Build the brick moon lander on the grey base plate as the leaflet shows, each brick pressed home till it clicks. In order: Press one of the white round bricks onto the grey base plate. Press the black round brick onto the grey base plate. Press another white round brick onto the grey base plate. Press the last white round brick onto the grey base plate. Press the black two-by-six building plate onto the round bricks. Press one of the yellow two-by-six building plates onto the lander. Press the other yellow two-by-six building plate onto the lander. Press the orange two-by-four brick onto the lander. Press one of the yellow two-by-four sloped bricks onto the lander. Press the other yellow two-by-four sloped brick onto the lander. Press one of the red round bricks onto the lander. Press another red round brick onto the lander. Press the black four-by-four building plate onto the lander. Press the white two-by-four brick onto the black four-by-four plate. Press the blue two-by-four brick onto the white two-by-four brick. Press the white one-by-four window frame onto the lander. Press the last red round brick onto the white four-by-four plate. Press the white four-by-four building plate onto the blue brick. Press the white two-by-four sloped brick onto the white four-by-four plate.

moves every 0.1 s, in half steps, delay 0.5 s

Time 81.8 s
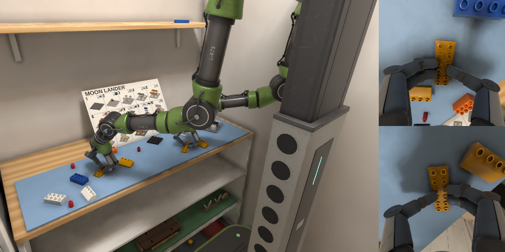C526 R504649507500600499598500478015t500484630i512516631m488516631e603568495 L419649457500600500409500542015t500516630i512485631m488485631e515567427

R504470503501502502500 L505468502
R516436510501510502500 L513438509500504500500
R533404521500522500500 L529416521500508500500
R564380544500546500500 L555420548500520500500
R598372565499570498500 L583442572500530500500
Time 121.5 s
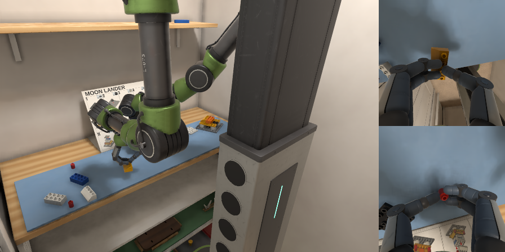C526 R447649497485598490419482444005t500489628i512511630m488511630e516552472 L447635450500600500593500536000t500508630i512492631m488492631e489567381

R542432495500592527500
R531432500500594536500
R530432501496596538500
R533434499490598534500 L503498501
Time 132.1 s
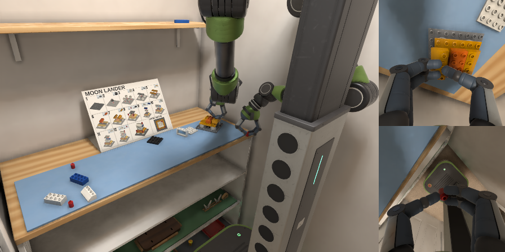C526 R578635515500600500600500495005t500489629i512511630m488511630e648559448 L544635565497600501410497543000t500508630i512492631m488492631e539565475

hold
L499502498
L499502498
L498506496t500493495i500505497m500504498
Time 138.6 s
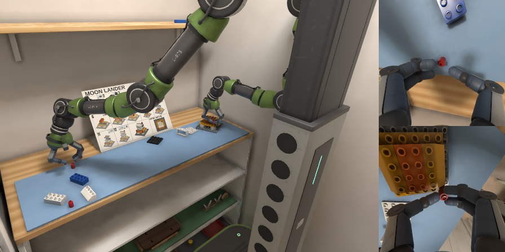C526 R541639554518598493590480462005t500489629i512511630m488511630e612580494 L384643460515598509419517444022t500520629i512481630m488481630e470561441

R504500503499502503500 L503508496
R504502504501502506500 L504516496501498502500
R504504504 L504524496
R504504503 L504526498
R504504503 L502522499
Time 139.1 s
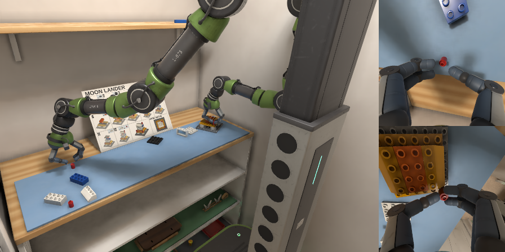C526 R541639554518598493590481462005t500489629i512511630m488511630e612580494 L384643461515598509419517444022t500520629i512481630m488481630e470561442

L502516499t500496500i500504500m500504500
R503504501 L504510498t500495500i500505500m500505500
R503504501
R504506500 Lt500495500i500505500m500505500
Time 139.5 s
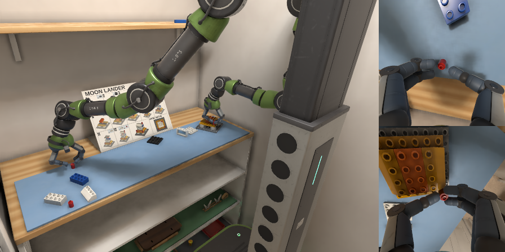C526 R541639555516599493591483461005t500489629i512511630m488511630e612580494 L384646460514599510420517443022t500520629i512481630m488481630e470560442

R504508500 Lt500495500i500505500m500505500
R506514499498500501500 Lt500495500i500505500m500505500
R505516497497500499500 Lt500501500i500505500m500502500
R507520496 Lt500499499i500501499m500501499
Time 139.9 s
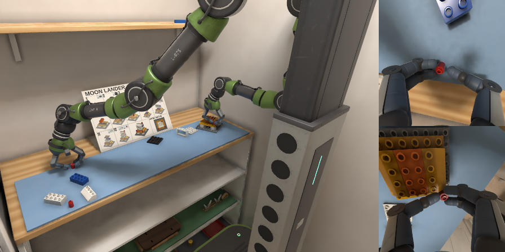C526 R541640555515599493591483461005t500489629i512511630m488511630e612580494 L384649460514599510420517443014t500516629i512485630m488485630e468559442

R507520496 Lt500496497i500501498m500503498
R507520496i500495499 Lt500493496i500502498m500504498
Lt500495497m500503498
Rt500505498i500495501m500497499 Lt500495498m500504498
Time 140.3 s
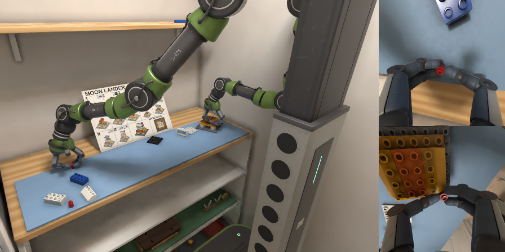C526 R541641555515599493591483461005t500489629i512512629m488511630e612580494 L384649460514599510420517443007t500513630i512489631m488488631e468559442

Li500503499
hold
Li500504498
R505512497t500502499i500497500m500498499
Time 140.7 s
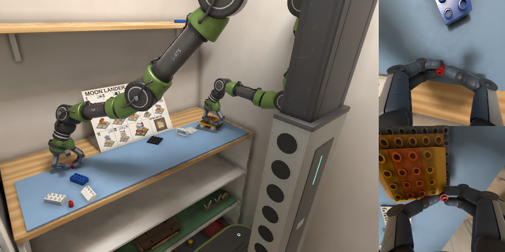C526 R541642555516599493590483461005t500489628i512512628m488511629e612580494 L384649460514599510420517443006t500512628i512489630m488489631e468559442

R504504498500500500500t500500501i500499500m500499500
R502498499t500498500i500501500m500501500 Lm500505497
R502496499t500497500i500502500m500503500
R504488500t500498500i500502500
R504476500
R504452498500496500500t500490501i500509501m500509501
R504420498500486500500t500479501i500518504m500517501
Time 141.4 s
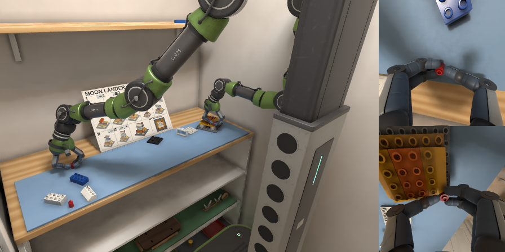C526 R541642555516598493590483461006t500489628i512513628m488511629e612580494 L384649460514599510420517443006t500511629i512489630m488489631e468559442

R504392496501466502500t500480502m500517502
R508374494501440502500t500488501i500511502
R511378490499418503500t500496501
R513394487499400503500
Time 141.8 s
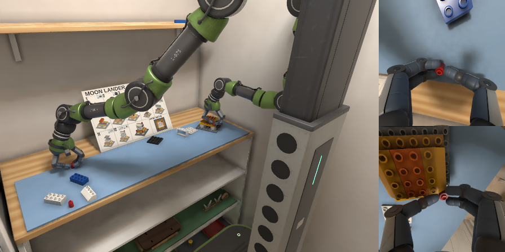C526 R542640555516598493590483461011t500486628i512515628m488514629e613580494 L384649460514599510420517443006t500511629i512489630m488489630e468560442

R513422487500390504500 L506494504
R513454489498384505500 L513490507500496500500
R504478494503384510500 L534478523500484500500
R490492503511388517500 L564466544500470500500
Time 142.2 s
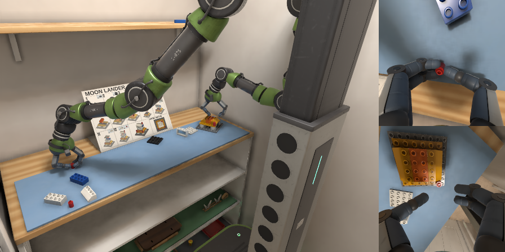C526 R542622555516599497597484481048t500466630i512531631m488531631e612580494 L384649460514599510420517443006t500511629i512489630m488489630e468559442

R475498513521394525500 L597454568500454500500
R462500521533400530500 L624446588500444500500
R455502527542404530500 L641446599502436499500
R454502530549406527500 L649454605502434499500
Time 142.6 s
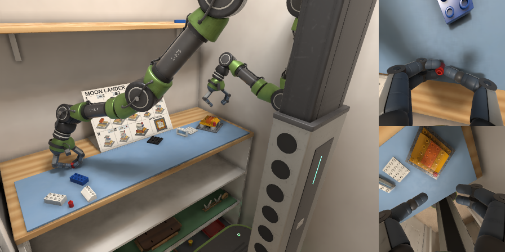C526 R544610553513599507590486540049t500466630i512532631m488532631e609580497 L385648461514599510420517442006t500511629i512489630m488489630e471561442

R460500527554406518500 L649468606501434497500
R466500526558408509500 L650482608501436497500
R475500521560408499500 L646494613504440500500
R483502520560410490500 L638498619509446504500
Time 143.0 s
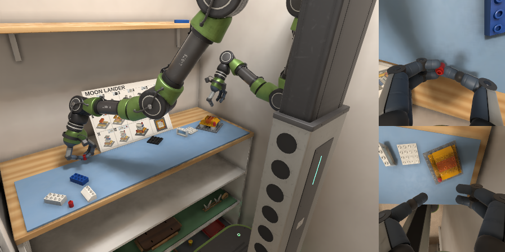C526 R539610555491597521554486583049t500466630i512532631m488532631e609580497 L400641472510599513437517424006t500511629i512489630m488489630e486570444

R492500515558410482500 L631500627518450509500
R499500512557410476500 L624500632523452511500
R506500508555410468500 L624500635529452508500
R512500505552410461500 L625500634530450503500
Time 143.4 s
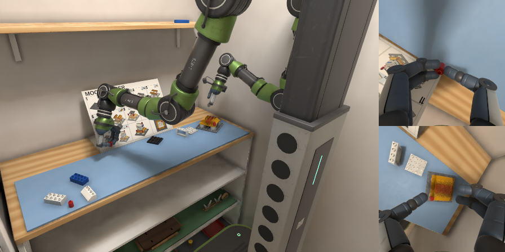C526 R532610561466586538508462592049t500466630i512532631m488532631e610580496 L424636490504598517469518407006t500511629i512489630m488489630e498574446

R516498501548410453500 L629500628530448496500
R521498496544410449500 L635500622526444489500
R526498489537410444500 L642500614519440484500
R530498483530412440500 L649500606511438477500
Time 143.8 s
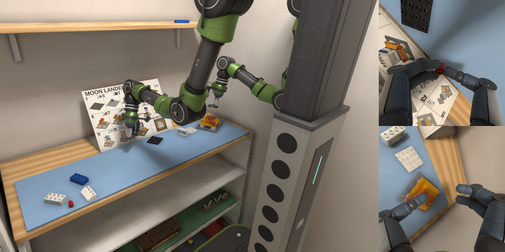C526 R530610564452576544461437567049t500466630i512532631m488532631e611580495 L445636511493596526495525403006t500511629i512489630m488489630e507576448

R537496475524414436500 L657500596501436475500
R541496466517414436500 L664498586491436473500
R549496455508412436500 L669500574482438473500
R555498444500412433500 L673502568472438476500
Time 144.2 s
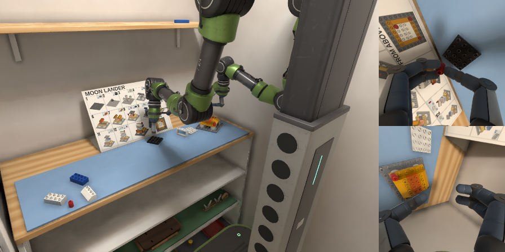C526 R532610564450577540422440518049t500466630i512532631m488532631e612580494 L465636532484592536524539411006t500511629i512489630m488489630e512575452

R563498433490412436500 L663508566472442480500
R569498423483410439500 L648512567479444486500
R568498426478412448500 L617512560487454493500
R558498437482414460500 L580510543496466496500
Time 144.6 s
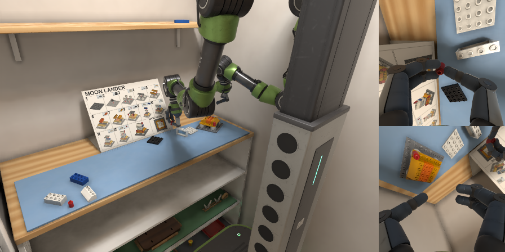C526 R538610560462588528409471469049t500466630i512532631m488532631e613580494 L490636548483594530558534426006t500511629i512489630m488489630e515572463

R540498455487428473500 L545506527498480496500
R524498472493448486500 L519502511501490497500
R511498486496470493500
R504500494499486498500
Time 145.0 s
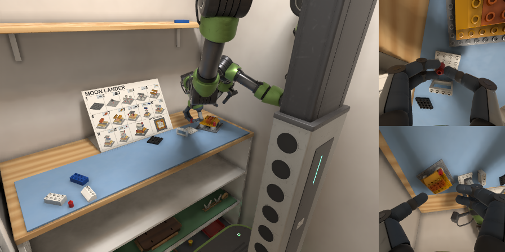C526 R549610549486599510431498428049t500466630i512532631m488532631e618580491 L516638558485598512582519446005t500511629i512489630m488489630e520564478

R500500496500494500500
hold
R499498498
hold
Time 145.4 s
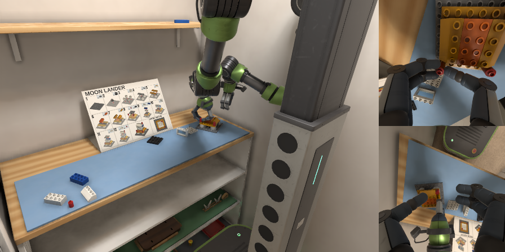C526 R556610542500600500463500407049t500466630i512532631m488532631e624579489 L523639563485599508588517455005t500511629i512489630m488489630e522561482

R499498498
hold
R498498496 Lt500497499m500506497
R497498495 L498500496
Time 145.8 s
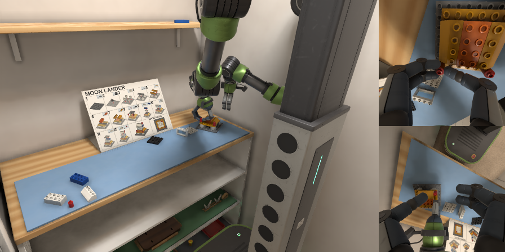C526 R556610541500600500467500405049t500466630i512532631m488532631e624579489 L524639563486599509588517456005t500511629i512489630m488489630e522561482

hold
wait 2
L502498499497500499500
L504498498492500497500
L504500500
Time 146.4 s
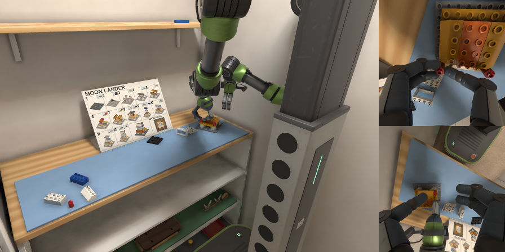C526 R556610541500600500467500405049t500466630i512532631m488532631e624579489 L523639563486599509588517455006t500512629i512489630m488489630e522561482

L502502499
L502504499
hold
L502500499
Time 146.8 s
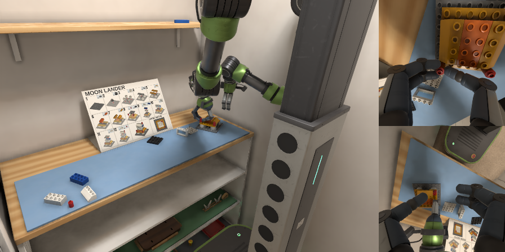C526 R555610541500600500467500405049t500466630i512532631m488532631e624579489 L523639563486599507588516455006t500512629i512489630m488489630e521560483

L502502499
L501504497
L500508496
L499512494
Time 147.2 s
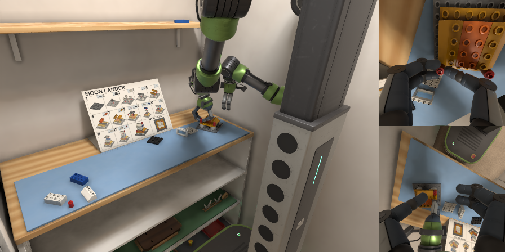C526 R555610541500600500467500405049t500466630i512532631m488532631e624579489 L524640563487599505588514455006t500512629i512489630m488489630e521559485

L498518492
L498522492498498501500
L499526489
L499524489496500500500
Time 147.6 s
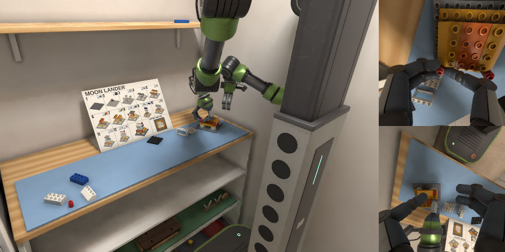C526 R555610541500600500467500405049t500466630i512532631m488532631e624579489 L524640563487599505588514455006t500512629i512489630m488489630e521559485

R500500500 Lt500495497m500504498
hold
hold
hold
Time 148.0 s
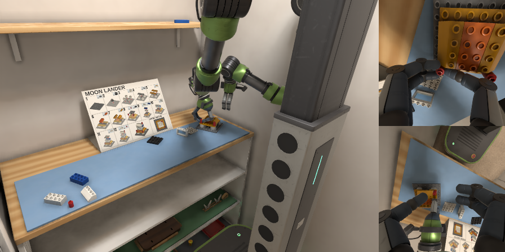C526 R556610541500600500467500405049t500466630i512532631m488532631e624579489 L524641563487599506588515456006t500512629i512489627m488490630e521558486

L498510492498500501500t500497499i500503502m500502499
L500500496500500500500t500499500i500501501m500501500
L498498496t500501500i500499500m500499500
L498494496t500502500m500498500
L498482496
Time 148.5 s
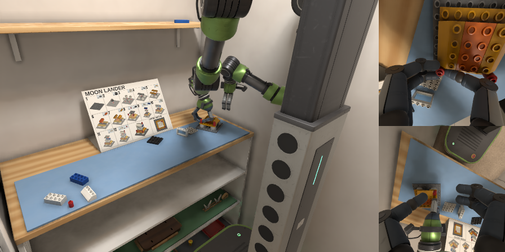C526 R556610541500600500467500405049t500466630i512532631m488532631e624579489 L524642563487599505588514456006t500512627i512489626m488490629e521557487

L497470499499500498500i500499500m500499500
L487460504495500485500
L476462510489500474500i500501500
L474472511490500476500t500501500i500500501m500498500
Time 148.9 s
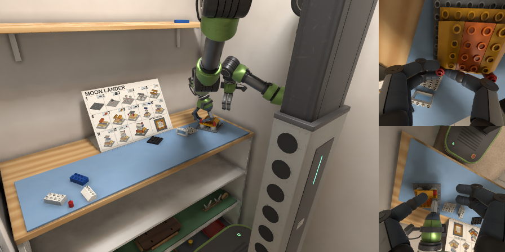C526 R556610541500600500467500405049t500466630i512532631m488532631e624579489 L524642563487599505588514456008t500513627i512488627m488489630e521558486

L483488506t500502501i500499502
L494500501t500502502i500498503m500497501
L501508497499500498500i500498503
L503512496i500498502
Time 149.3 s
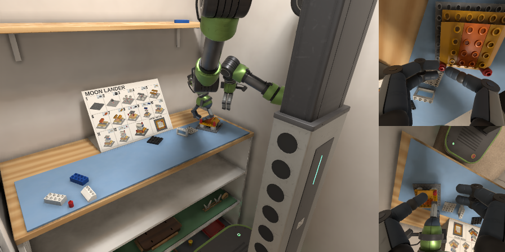C526 R556610541500600500467500405049t500466630i512532631m488532631e624579489 L522637564493600503589507455010t500514628i512487627m488488630e519557487

L500516496
L498516496
L498516496
L498516496t500502501
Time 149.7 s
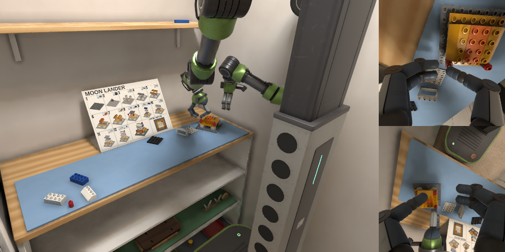C526 R555610541500600500467500405049t500466630i512532631m488532631e624579489 L520636565500600500589500455014t500516629i512486629m488485630e516552492

Lt500502502
Lt500503503
Lt500503504
Lt500503505
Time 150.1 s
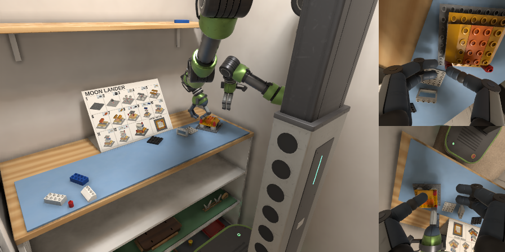C526 R556610541500600500467500405049t500466630i512532631m488532631e624579489 L521637565500600500589500455013t500515628i512485630m488485631e516550493

hold
L498510496t500504506i500499501
L498504496
L500500496500500500500t500505506i500499500
L500500496
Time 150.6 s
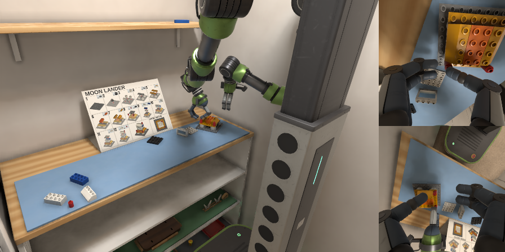C526 R556610541500600500467500405049t500466630i512532631m488532631e624579489 L521637565500600500589499455013t500515627i512485630m488485631e516550494

L500498496t500505504
L502492495
L496486488501498502500t500505503
L487484478501496502500t500504502
R496498496500498500500 L464486455503488501500t500500499
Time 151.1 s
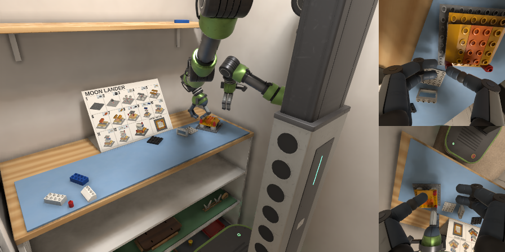C526 R555610541500600500467500405049t500466630i512532631m488532631e624579489 L520637565501600500589499455014t500516630i512484631m488485631e516551493

R488498495500492500500 L436490429504480500500t500497497
R463500489500478500500 L410496402505470502500
R431502483500458500500 L392498382508462503500t500498498
R394512475502438499500 L383500373508458503500t500502499i500496500m500496500
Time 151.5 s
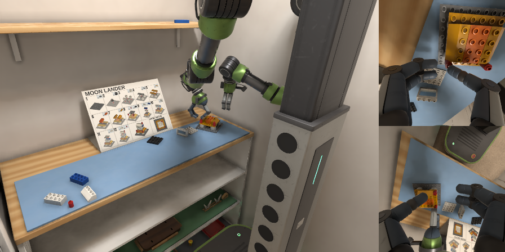C526 R556610541500600500467500405049t500466630i512532631m488532631e624579489 L520635565500600500589499455019t500520633i512484630m488485631e516554490

R364526470500422500500 L379498370508454503500
R346542465500414500500 L379498370505452502500i500497500
R339554464501412502500 L382500371504452503500
R336562463499414503500 L384500370503450501500
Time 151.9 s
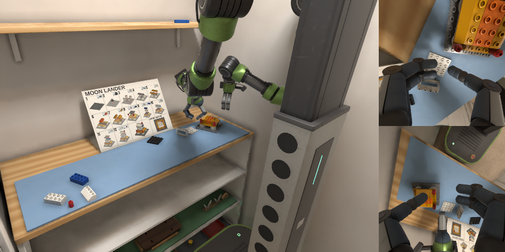C526 R552610540500600499474500403049t500466630i512532631m488532631e622580490 L510634554500600502594501466017t500518631i512484630m488485631e513567472

R335564462499416503500 L385500369501450502500
R334564463499418503500 L386500367501448502500
R334564463499422503500 L386500367501448502500
R335566464499424503500 L388500366499446503500
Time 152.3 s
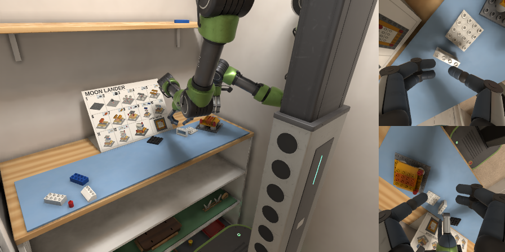C526 R531615536501600500516500401049t500466630i512532631m488532631e611580495 L490634533498600506600503492022t500520630i512481630m488481631e512576451

R335566464500426504500 L391500367498446501500
R343564467500432504500 L391498367497446499500
R357560469500440504500 L393498366497446499500
R386550474499452503500 L392498364497446499500
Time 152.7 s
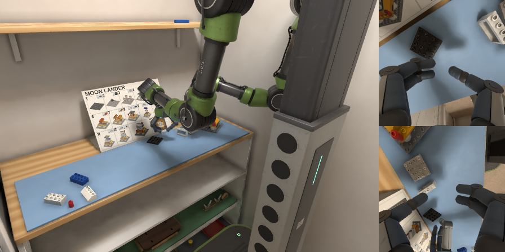C526 R507624531502600500555499417049t500466630i512532631m488532631e599580498 L473634514496600507599503517023t500520630i512481631m488481631e513578441

R424536482499468503500 L393498363497446499500
R460520491499482503500 L393498363497448499500
L395498362496450497500
R497502499 L397498361496452497500
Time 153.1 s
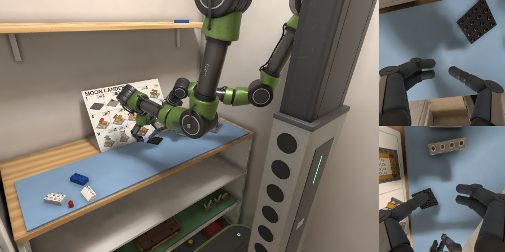C526 R477636524502600501587499450049t500466630i512532631m488532631e574573501 L452634490495600505587502549023t500520630i512481631m488481631e513579432

L394498361496454497500
L394498361498456496500
L394500361497458495500
L394504361497460495500
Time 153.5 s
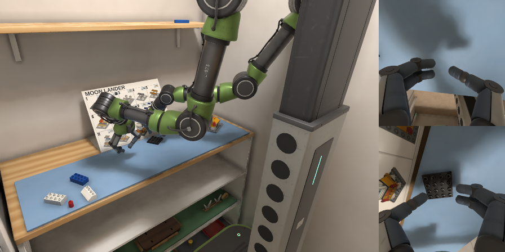C526 R464642521501600500594499467049t500466630i512532631m488532631e564568502 L434634467495600503569501573023t500520630i512481631m488481631e508579429

L394510361498464496500
R503498501 L398516368499466498500
L407520381499470498500
L426520405498476501500
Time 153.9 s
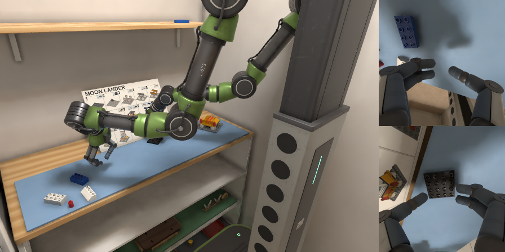C526 R463642521500600500595500467049t500466630i512532631m488532631e564567503 L417634444497600501547500588023t500520630i512481631m488481631e495575425

L450514436498484501500
L475508463
hold
L500498496
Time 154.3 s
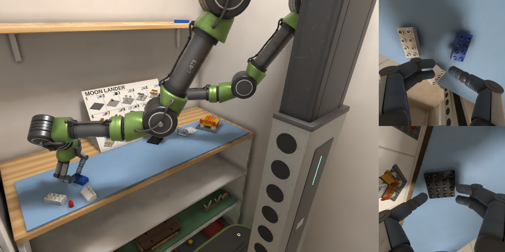C526 R463642521500600500595500467049t500466630i512532631m488532631e564568503 L401636425500600501530499595023t500520630i512481631m488481631e481569419

hold
hold
hold
hold
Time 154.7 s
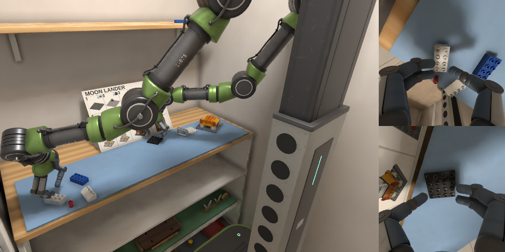C526 R463642521500600500595500467049t500466630i512532631m488532631e564568503 L391639411500600500519500598023t500520630i512481631m488481631e469560412

hold
R505498502 L504496503
L506496504
hold
hold
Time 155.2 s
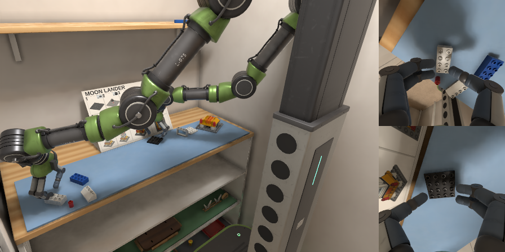C526 R463642521500600500595500467049t500466630i512532631m488532631e564567503 L390639411500600500519500598023t500520630i512481631m488481631e469560412

hold
hold
R503508501500498500500
R504518500
R504528500
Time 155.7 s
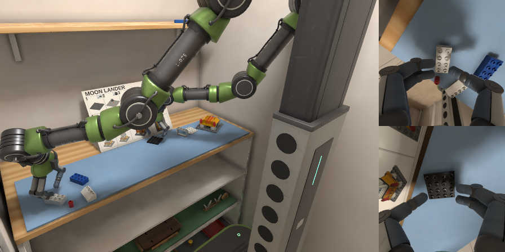C526 R464642522500600500595500467049t500466630i512532631m488532631e564568503 L391639412500600500519500598023t500520630i512481631m488481631e469561413

R504530500
R503524501
R503516501
R504510500
hold
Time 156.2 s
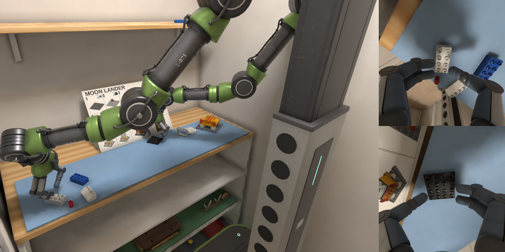C526 R464644522501600500595500468049t500466630i512532631m488532631e563567503 L391639412500600500519500598023t500520630i512481631m488481631e469561413

hold
hold
R502498499t500505499i500495499m500496499
hold
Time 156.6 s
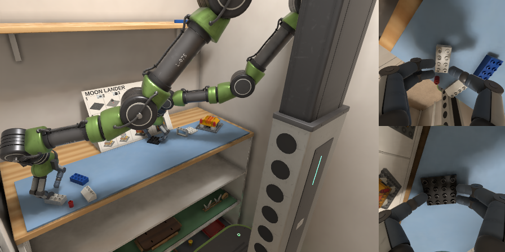C526 R464648522501600500595499468049t500466630i512532631m488532631e562567503 L391639412500600500519500598023t500520630i512481631m488481631e469561413

hold
Rt500501500i500499500m500499500
Rt500503499i500498499m500498499
Rt500506498i500496499m500496499
Rt500507497i500494498m500494498
